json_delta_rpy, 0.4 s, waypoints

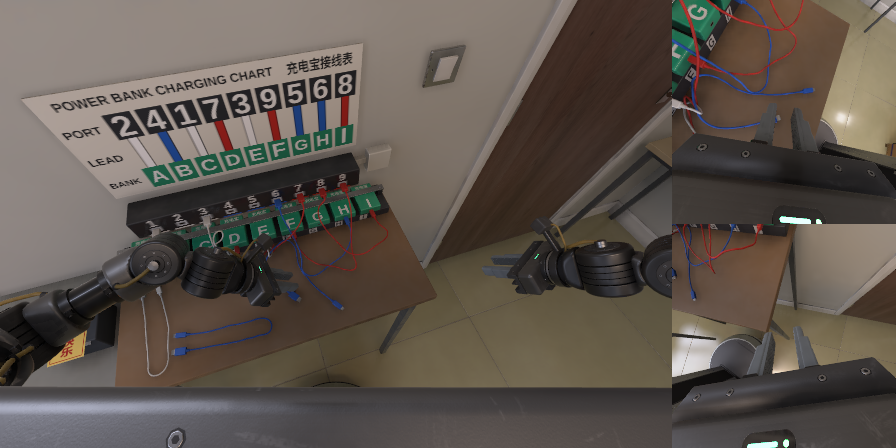R 421 -350 163, 43 40 -81, 68 -73 0, 27. L 402 109 116, 25 -57 -78, -87 -48 7, 22. Base. Head 0 56. Camera 121 0 771, 56 0 -83, 0 -100 0

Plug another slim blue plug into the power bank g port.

{"right": {"position": {"x": -0.1, "y": -0.1, "z": 0.0}}, "left": {"position": {"x": -9.0, "y": -45.9, "z": -12.0}, "rotation": {"roll": 2.0, "pitch": -2.1, "yaw": -26.8}}}
